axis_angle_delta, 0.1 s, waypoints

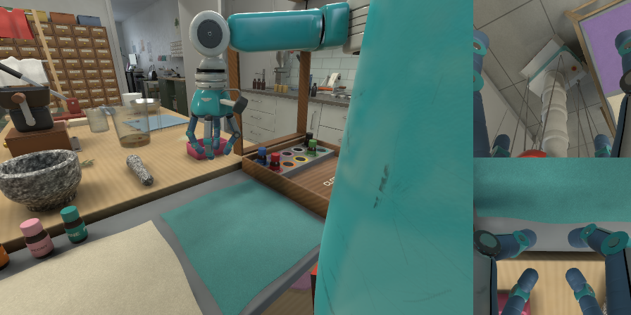R 381 -422 979, 1 1 -100, 91 42 1, 42, tips 0 -27 123, 28 0 123, 0 28 123, -28 0 123. L 323 327 1168, 0 1 -100, 100 -1 0, 126, tips 0 73 123, 73 0 123, 0 -73 123, -73 0 123. Base. Head -60 24. Camera 123 -80 1150, 46 -79 -41, -86 -51 0

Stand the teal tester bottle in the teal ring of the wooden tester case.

right position: 2.2 4.3 0.0; rotation: 0.93 -0.22 0.30 0.2; gripper: 4.2; thumb: 0.0 -0.1 0.0; index: 0.0 0.0 0.0; middle: 0.0 0.1 0.0; ring: 0.0 0.0 0.0
left position: 0.0 0.0 0.0; rotation: -0.25 0.07 -0.97 0.8
base: 0.0 0.0 0.0
head: 0.3 0.0
